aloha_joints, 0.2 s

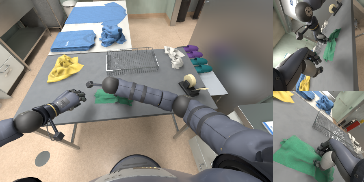R joints 49 3 -71 87 11 -92 78, 534 74 872, 0 3 -100, 99 -14 0, 26, tips 15 24 124, 21 65 127, 4 65 126, -12 65 121, -27 75 110. L joints 14 81 -48 130 5 -19 36, 448 246 927, 52 -1 -86, -55 76 -34, 14, tips 15 -32 124, 21 -62 126, 4 -61 125, -12 -62 122, -27 -64 109. Torso joints 737. Base. Head -6 54. Camera 122 -7 1438, 58 -6 -81, -10 -99 0
[0.241, 1.406, -0.835, 2.263, 0.080, -0.330, 0.632, 0.15, 0.015, -0.032, 0.124, 0.021, -0.062, 0.126, 0.004, -0.061, 0.125, -0.012, -0.062, 0.122, -0.027, -0.064, 0.109, 0.851, 0.046, -1.237, 1.514, 0.190, -1.599, 1.356, 0.27, 0.015, 0.024, 0.124, 0.021, 0.065, 0.127, 0.004, 0.065, 0.126, -0.012, 0.065, 0.121, -0.027, 0.075, 0.110, 0.737, 0.000, 0.000, 0.000, -0.102, 0.948]

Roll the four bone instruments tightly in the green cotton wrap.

[0.243, 1.406, -0.836, 2.263, 0.084, -0.330, 0.629, 0.15, 0.015, -0.032, 0.124, 0.021, -0.062, 0.126, 0.004, -0.061, 0.125, -0.012, -0.062, 0.122, -0.027, -0.064, 0.109, 0.848, 0.047, -1.241, 1.509, 0.187, -1.594, 1.358, 0.32, 0.015, 0.024, 0.125, 0.021, 0.070, 0.125, 0.004, 0.069, 0.125, -0.012, 0.070, 0.121, -0.028, 0.072, 0.109, 0.736, 0.000, 0.000, 0.000, -0.105, 0.947]
